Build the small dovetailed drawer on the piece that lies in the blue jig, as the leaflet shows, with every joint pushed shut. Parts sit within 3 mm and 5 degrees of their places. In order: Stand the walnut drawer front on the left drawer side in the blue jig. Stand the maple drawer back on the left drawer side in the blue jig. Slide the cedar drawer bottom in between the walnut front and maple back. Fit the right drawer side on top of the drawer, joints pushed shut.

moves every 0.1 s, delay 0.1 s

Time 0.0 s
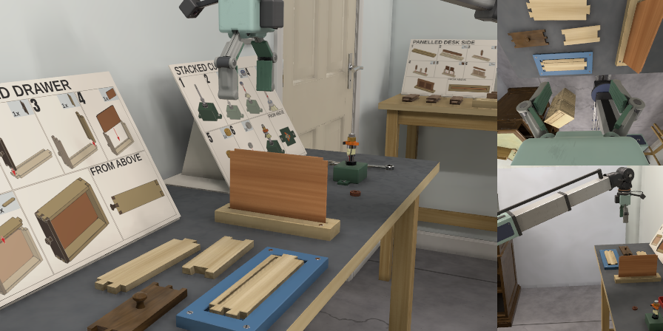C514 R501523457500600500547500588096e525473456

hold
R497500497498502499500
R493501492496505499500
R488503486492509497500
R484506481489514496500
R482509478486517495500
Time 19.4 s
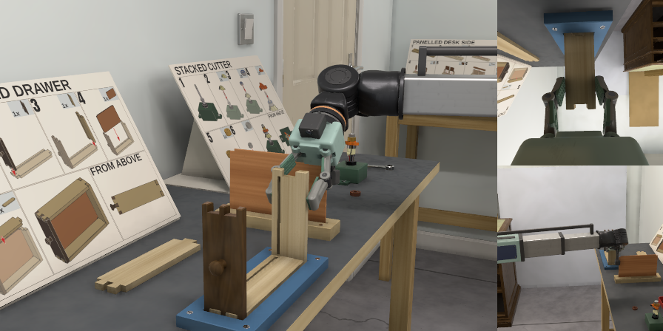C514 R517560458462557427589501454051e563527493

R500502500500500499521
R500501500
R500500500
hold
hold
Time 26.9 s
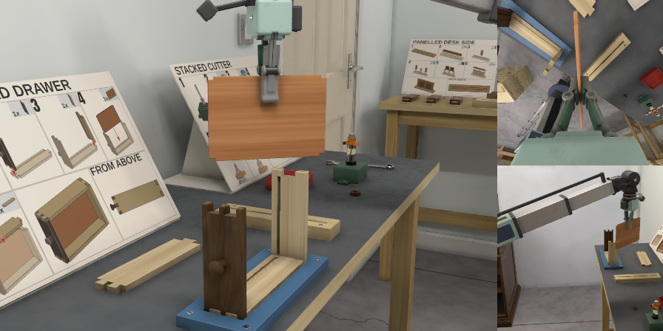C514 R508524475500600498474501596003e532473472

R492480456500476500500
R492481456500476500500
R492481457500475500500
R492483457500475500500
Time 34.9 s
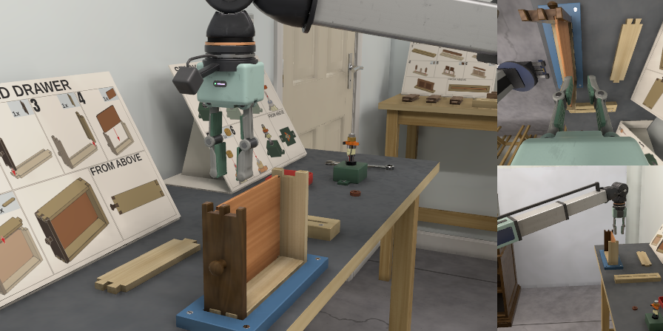C514 R494545441500600500412500547026e520492440

R456548527500501500539
R454548528
R453546529500502500500
R453542529
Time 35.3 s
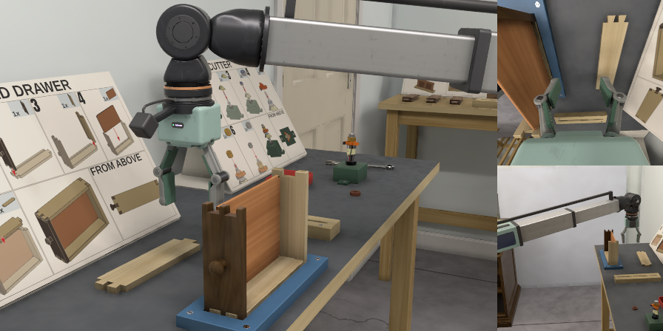C514 R479560449500600500412500548068e506504448

R459535525
R467527520500501501500
R480517513
hold
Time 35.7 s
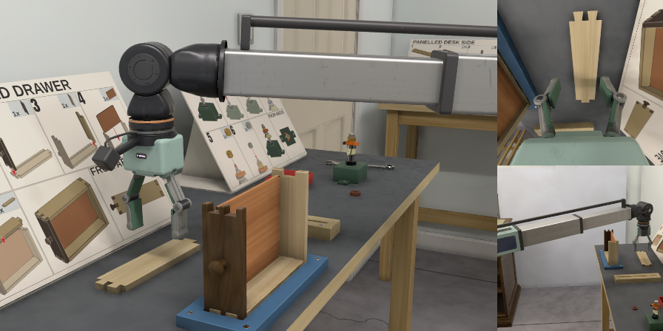C514 R467571457500600500413500549068e492515455

hold
hold
hold
R499509499
R499518499
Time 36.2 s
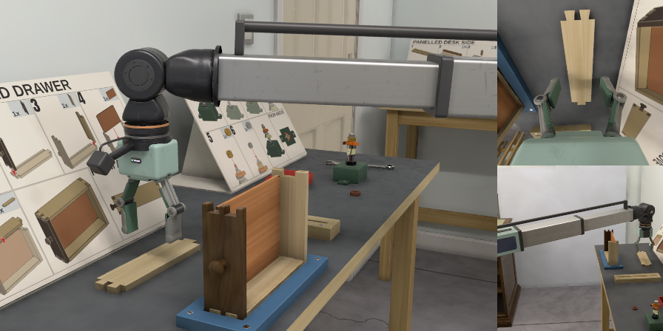C514 R465573458500600500413500550068e490517457

R499525499
R500526499
R500522499
R500517500
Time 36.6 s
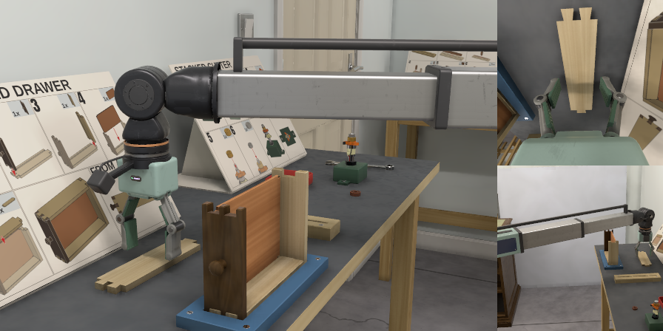C514 R465580458500600500413500550068e490522456

R500511500
hold
hold
R500500500500500500460
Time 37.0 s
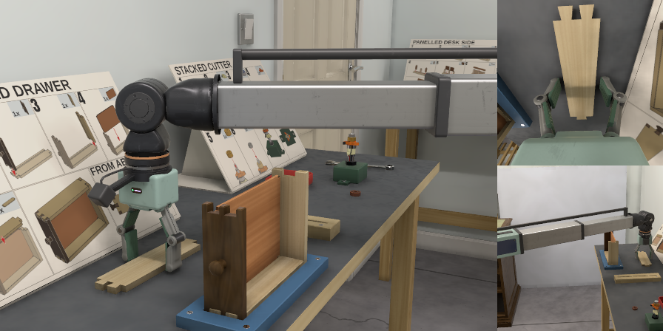C514 R465583458500600500413500550068e490526456

R500500500500500500460
R500500500500500500460
R500500500500500500460
R500500500500500500460
R500500500500500500490
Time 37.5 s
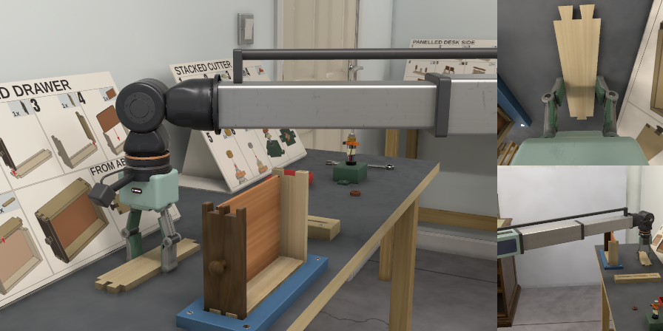C514 R465583458500600500413500550051e490526456

R500500500500500500490
R500500500500500500490
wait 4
R503490498
R506478496
R512461493
R517449490
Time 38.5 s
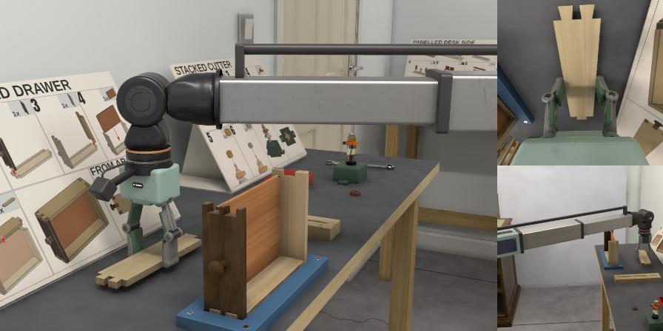C514 R467578457500600500413500550051e492522456

R522442487500499500500
R527441485
R532443482
R536447479500499500500
